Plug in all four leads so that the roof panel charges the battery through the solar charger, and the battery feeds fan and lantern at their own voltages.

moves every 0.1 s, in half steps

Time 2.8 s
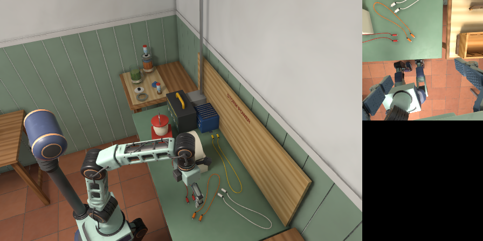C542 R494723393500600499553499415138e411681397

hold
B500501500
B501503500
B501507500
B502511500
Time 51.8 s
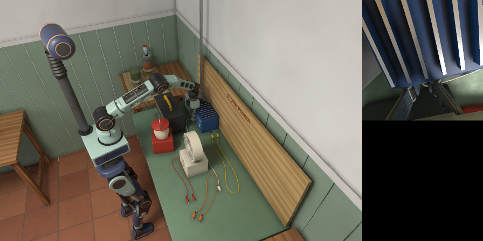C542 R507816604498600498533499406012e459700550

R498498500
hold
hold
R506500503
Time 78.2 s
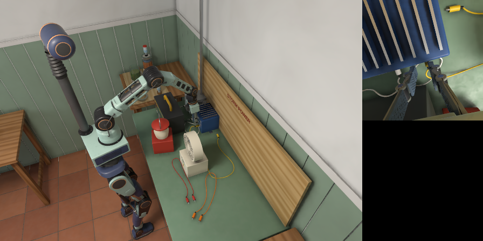C542 R509808588509600503532500405029e454682539

R476486560497500508500
R483490571497498510500
R492492568497498510500
R499490552497498510500
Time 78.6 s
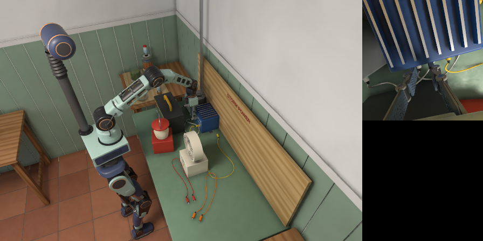C542 R506806600503600501533500406029e454687547

R501492528
R501498510500500502500
hold
hold
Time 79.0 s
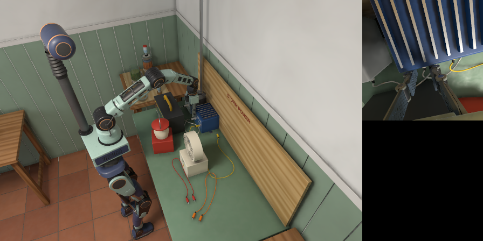C542 R506805604500600500533500406029e455690549

R500524498
R498548498
R498556498
R498544500
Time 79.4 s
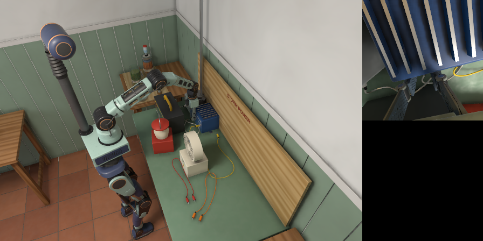C542 R506814604500600500533500406029e456694550

R500522500
hold
hold
R500500500500500500471
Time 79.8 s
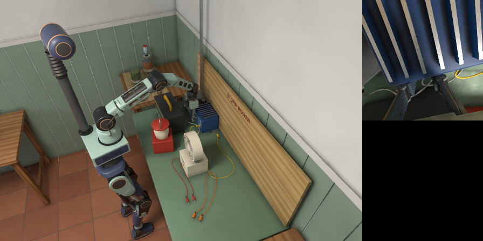C542 R506816604500600500533500406029e457696551

hold
hold
hold
hold
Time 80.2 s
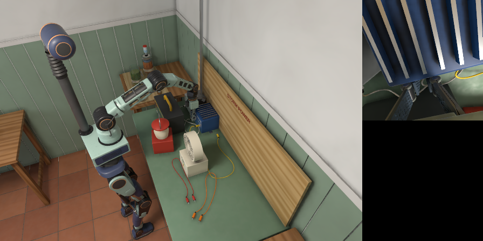C542 R505816604500600500533500406012e457696551

hold
hold
hold
R508498503
R514498505
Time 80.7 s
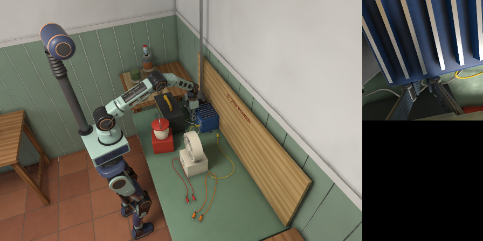C542 R506816604499600499533500406012e457697551

R521498508
R527498511
R531498511
R535498513
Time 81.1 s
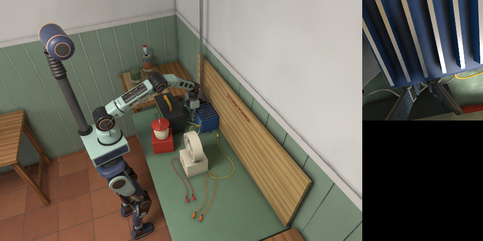C542 R506816604497600498533499406012e457699552

R537498513
R535498513
R525498508
R514498505
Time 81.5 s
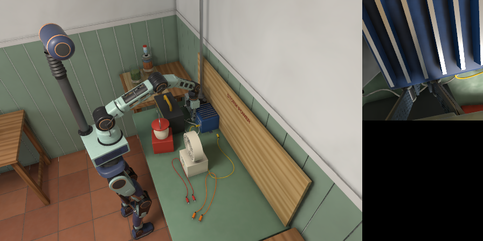C542 R506816604497600498534499406012e458700552

R506500503
R500500500
R500500500
hold
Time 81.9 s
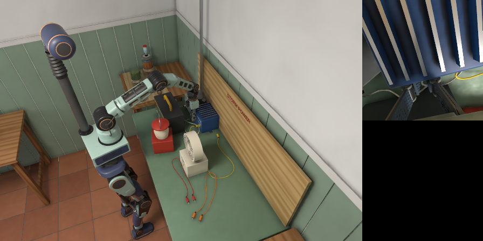C542 R506816604500600500533500406012e457697551

hold
R510498503
R520498506
R529498509
R537496513
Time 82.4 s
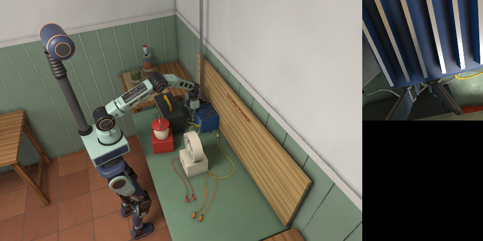C542 R506816604497600498533500406012e457699552

R541496514
R547496516
R547496516
R545496516
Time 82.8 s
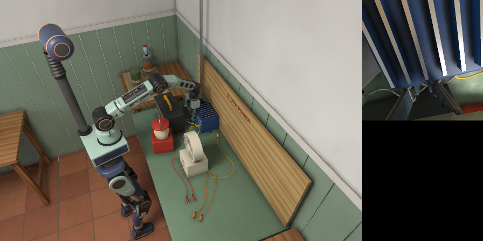C542 R506816604496600498534499406012e458701553

R535496511
R521498508
R510500503
R502500500
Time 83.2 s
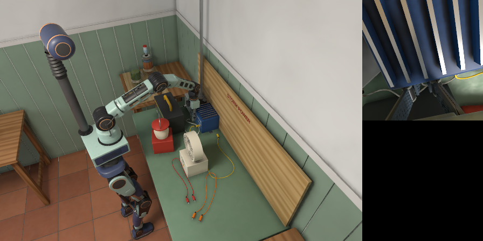C542 R506816604498600499533500406012e457698552

R500500500
hold
hold
R502498500500500500518
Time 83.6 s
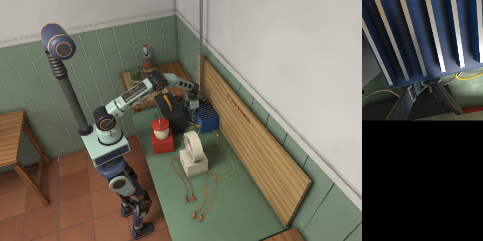C542 R506816604500600500533500406012e457697552

hold
hold
R500502500
hold
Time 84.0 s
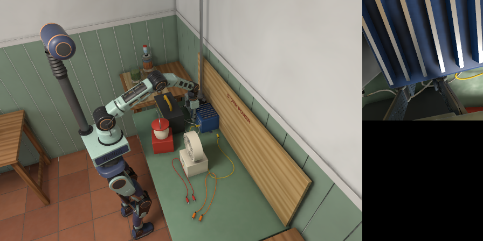C542 R506816604500600500533500406030e457697552

hold
R498496500
R496472502
R489444505502500498500e489460487
